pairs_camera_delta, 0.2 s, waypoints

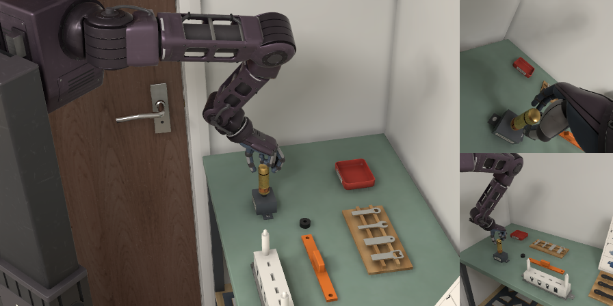R 80 34 1814, 4 82 57, 100 -6 2, 35, tips 12 16 105, 20 63 105, 5 63 105, -9 35 51, -18 33 46. Base. Camera 2041, -4 -82 -57

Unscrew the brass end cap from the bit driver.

position x=+1 y=+0 z=-1 rotation rx=+0.0 ry=+0.1 rz=+0.0 grip=-1 thumb thumb_x=+0 thumb_y=+1 thumb_z=+0 index index_x=+0 index_y=-1 index_z=+0 middle middle_x=+0 middle_y=-1 middle_z=+0 ring ring_x=+0 ring_y=+0 ring_z=+2 little little_x=+0 little_y=+0 little_z=+0 | base forward=+0 left=+0 turn_left=+0.0
